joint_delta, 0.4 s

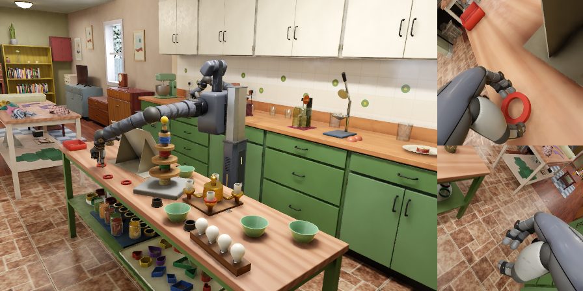R joints 102 65 -70 132 -96 88 -125, 428 -210 321, 0 0 -100, 98 21 0, 25, tips 15 27 125, 24 66 125, 6 67 125, -10 41 66, -22 39 59. L joints 100 91 -128 63 144 -49 -76, 402 668 36, 0 0 -100, -93 37 0, 48, tips 15 -15 124, 24 -78 125, 6 -78 125, -10 -40 59, -21 -39 54. Torso joints 627. Base. Camera -1243 1759 663, 56 -79 -26, -81 -59 3

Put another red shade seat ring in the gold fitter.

R500500500500500500500499t500500500i500500500m500500500r500500500l500500500 L540476574479424355483485t501482497i499510498m500508498r500499498l500499498
